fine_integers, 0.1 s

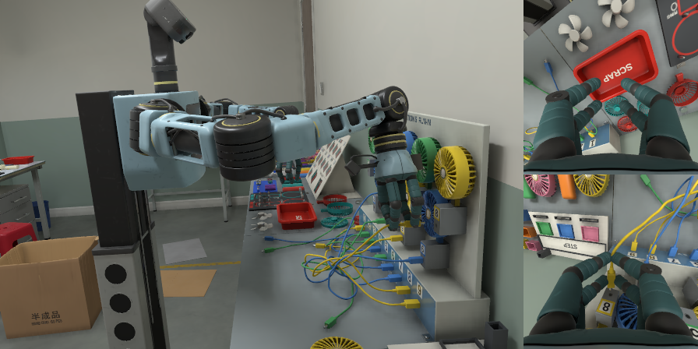R 549 -346 1022, 7 -29 -95, -4 96 -29, 0, tips 19 -5 131, 19 7 132, -19 11 130, -19 -10 130. L 377 320 964, 0 0 -100, 48 88 0, 26, tips 18 21 131, 19 -21 131, -19 -21 131, -19 21 131. Base. Camera 304 -1063 1288, -2 98 -22, 100 0 -7
54869,-34601,102222,-748,30465,-4562,0,1918,-530,13109,1857,725,13168,-1857,1096,12985,-1857,-994,12990,37721,31978,96369,7816,30413,59,2562,1845,2096,13139,1857,-2086,13107,-1857,-2072,13117,-1857,2090,13104,0,0,0

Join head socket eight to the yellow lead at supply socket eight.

55102,-34666,102099,-785,30390,-4558,0,1888,2813,10429,1857,-3939,8649,-1857,-3253,9213,-1857,3323,9224,37701,31960,96378,7816,30412,54,2558,1845,2077,13134,1857,-2140,13139,-1857,-2062,13122,-1857,2085,13098,-5,3,-1
